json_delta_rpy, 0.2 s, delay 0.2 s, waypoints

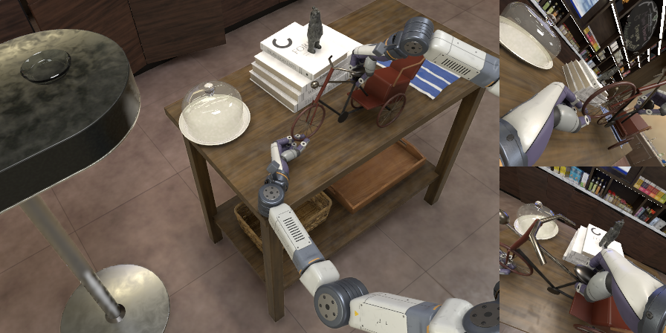R 749 -124 206, 7 25 -97, 100 -2 7, 0, tips 15 35 124, 19 53 125, 5 43 118, -12 48 122, -28 50 110. L 747 69 92, 0 -100 0, -100 0 0, 0, tips 15 -37 125, 16 -55 126, 6 -44 74, -10 -40 65, -21 -39 59. Base. Camera 68 659 1064, 55 -33 -77, -58 -81 -7

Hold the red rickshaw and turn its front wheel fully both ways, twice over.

{"right": {"position": {"x": 0.6, "y": 0.6, "z": 0.0}, "rotation": {"roll": 0.0, "pitch": -0.8, "yaw": 0.0}, "thumb": {"thumb_x": -0.5, "thumb_y": 23.9, "thumb_z": -10.0}, "index": {"index_x": 0.2, "index_y": -13.7, "index_z": -5.3}, "middle": {"middle_x": 0.1, "middle_y": -1.0, "middle_z": -0.6}, "ring": {"ring_x": 0.0, "ring_y": -0.1, "ring_z": 0.0}, "little": {"little_x": 0.1, "little_y": 0.0, "little_z": 0.0}}, "left": {"position": {"x": 4.8, "y": 39.5, "z": 28.2}, "rotation": {"roll": 8.1, "pitch": 0.2, "yaw": 0.0}, "thumb": {"thumb_x": 1.0, "thumb_y": -10.0, "thumb_z": -3.0}, "index": {"index_x": 2.0, "index_y": 11.0, "index_z": -3.0}, "middle": {"middle_x": 0.0, "middle_y": 0.1, "middle_z": -2.5}, "ring": {"ring_x": 0.0, "ring_y": 0.0, "ring_z": -2.5}, "little": {"little_x": 1.0, "little_y": 0.0, "little_z": -3.0}}, "base": {"forward": 0.0, "left": 0.5, "turn_left": 0.0}}
